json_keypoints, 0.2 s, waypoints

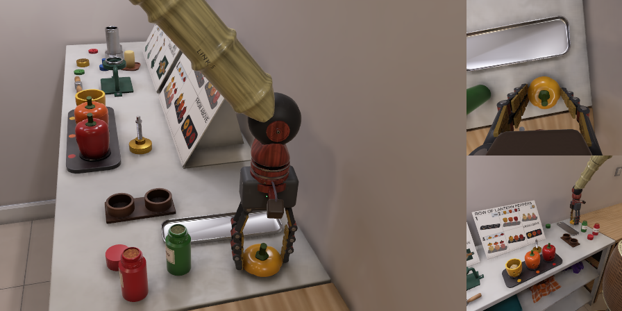R 701 -109 26, 0 0 -100, 99 -13 0, 74. Camera 478 -724 630, 22 83 -52, 97 -23 4
{"arm": {"points": [701.1, -109.4, 146.5, 654.6, -103.2, 26.5, 747.6, -115.3, 26.5]}}

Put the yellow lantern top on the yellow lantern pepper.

{"arm": {"points": [697.6, -100.6, 180.7, 654.0, -95.4, 60.4, 742.6, -106.5, 61.0]}}
